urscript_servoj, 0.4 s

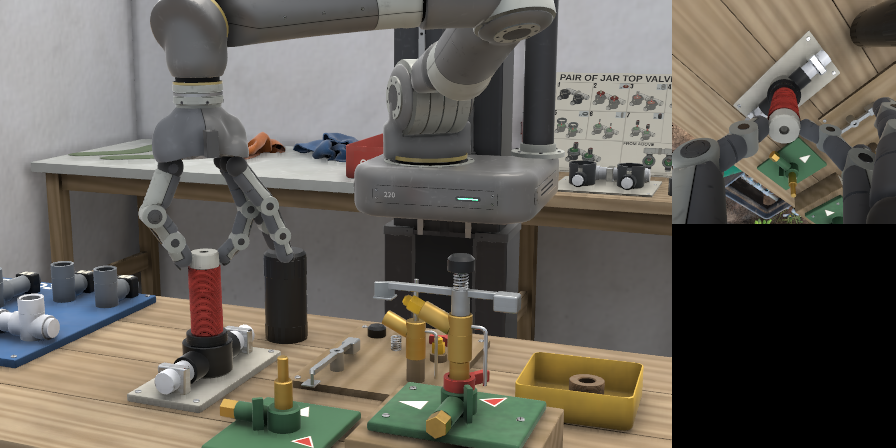R joints -38 66 -88 100 35 102 137, 591 -134 167, 0 0 -100, -67 74 0, 29, tips 0 -27 175, 30 101 174, 0 25 177, -30 94 176. Torso joints 776. Camera 1680 459 456, -91 -35 -21, -36 93 -1
servoj([-0.6666, 1.1547, -1.5380, 1.7409, 0.6148, 1.7750, 2.3832])
rq_move(207)
set_thumb([0.000, -0.027, 0.175])
set_index([0.030, 0.101, 0.174])
set_middle([0.000, 0.025, 0.177])
set_ring([-0.030, 0.094, 0.176])
set_torso([0.776])

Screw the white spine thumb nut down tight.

servoj([-0.6700, 1.2143, -1.5922, 1.7450, 0.6307, 1.8530, 2.6075])
rq_move(233)
set_thumb([0.000, -0.003, 0.166])
set_middle([0.000, -0.010, 0.161])
